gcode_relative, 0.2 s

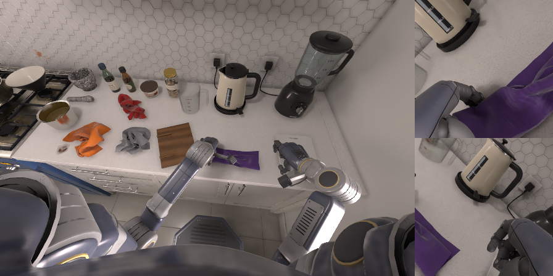R 382 -233 545, 20 6 -98, 95 24 21, 29, tips 16 16 107, 16 77 108, 6 44 74, -10 40 66, -22 39 60. L 425 18 449, -2 1 -100, -99 17 2, 76, tips 15 -3 126, 24 -93 126, 7 -95 125, -10 -41 58, -22 -41 53. Base. Head 6 57. Camera 102 6 1095, 54 5 -84, 10 -100 0

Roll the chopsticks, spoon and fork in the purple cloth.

T2 G91 G1 X-2.3 Y0.3 Z-0.1 A0.0 B0.0 C0.0 S71.9
T2 M100 (thumb) 0.1 -1.4 -0.5
T2 M100 (index) -0.1 1.4 0.0
T2 M100 (middle) 0.0 2.3 -0.4
T2 M100 (little) -0.5 -1.2 -1.0
